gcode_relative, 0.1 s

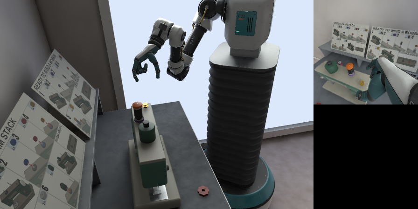R 479 -308 373, 44 34 -83, 60 -80 -1, 47, tips 15 4 123, 15 89 124, 6 44 74, -10 40 66, -21 39 60. Base. Camera 1271 159 813, -74 -41 -53, -44 90 -8

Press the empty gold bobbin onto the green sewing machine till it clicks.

M2
